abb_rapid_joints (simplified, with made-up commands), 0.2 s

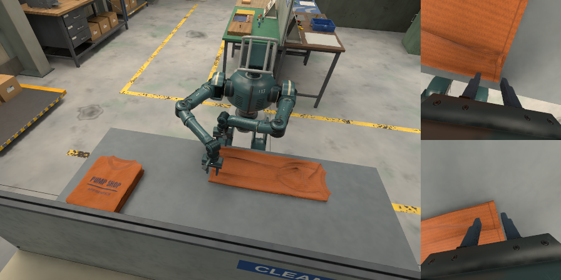R joints 90 30 -100 80 -88 80 -126, 535 -150 866, 0 1 -100, -7 -100 -1, 44. L joints 86 -8 -95 94 -93 86 -75, 307 -132 875, -1 0 -100, 5 -100 0, 44. Torso joints 352. Base. Camera 1331 -38 1906, -71 -11 -70, -19 98 3
T_ROB_R: MoveAbsJ [90.0,29.6,-99.7,79.6,-87.8,80.2,-126.4], v10, fine, tool0;
T_ROB_R: g_MoveTo 44.0;
T_ROB_L: MoveAbsJ [86.2,-8.5,-94.6,93.5,-93.4,86.2,-74.8], v10, fine, tool0;
T_ROB_L: g_MoveTo 43.5;
Set_torso [351.6];
Set_base [0.0,0.0,0.0];

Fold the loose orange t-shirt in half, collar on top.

T_ROB_R: MoveAbsJ [89.0,29.3,-100.1,79.3,-88.8,79.0,-129.2], v60, fine, tool0;
T_ROB_L: MoveAbsJ [84.6,-10.7,-96.0,90.5,-94.8,84.6,-77.8], v150, fine, tool0;
